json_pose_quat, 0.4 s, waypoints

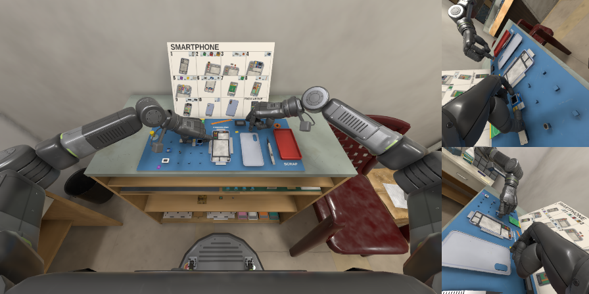R 505 -119 66, 9 33 -94, 24 91 34, 0, tips 21 45 80, 17 48 125, 6 44 75, -10 40 66, -23 39 60. L 481 91 16, 27 -2 -96, -4 100 -3, 22, tips 17 -21 106, 17 -72 108, 6 -44 67, -10 -42 60, -22 -40 54. Base. Head 0 50. Camera 89 0 494, 61 0 -79, 0 -100 0
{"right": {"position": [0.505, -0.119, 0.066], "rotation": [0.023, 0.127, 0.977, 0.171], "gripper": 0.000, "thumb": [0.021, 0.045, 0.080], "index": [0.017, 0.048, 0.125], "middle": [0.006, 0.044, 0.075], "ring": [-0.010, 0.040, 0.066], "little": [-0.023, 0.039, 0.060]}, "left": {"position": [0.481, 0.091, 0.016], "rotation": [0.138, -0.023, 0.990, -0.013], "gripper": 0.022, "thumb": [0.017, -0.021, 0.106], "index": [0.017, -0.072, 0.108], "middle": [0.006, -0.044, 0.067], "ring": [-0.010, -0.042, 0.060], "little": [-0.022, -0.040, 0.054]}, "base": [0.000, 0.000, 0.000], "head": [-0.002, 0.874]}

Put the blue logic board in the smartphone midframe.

{"right": {"index": [0.018, 0.048, 0.125], "middle": [0.006, 0.043, 0.075], "little": [-0.022, 0.038, 0.060]}, "left": {"position": [0.488, 0.091, 0.016], "rotation": [0.008, -0.036, 0.999, -0.008], "gripper": 0.008, "thumb": [0.017, -0.023, 0.106], "index": [0.018, -0.069, 0.107], "ring": [-0.011, -0.042, 0.059], "little": [-0.021, -0.040, 0.054]}, "head": [-0.004, 0.872]}
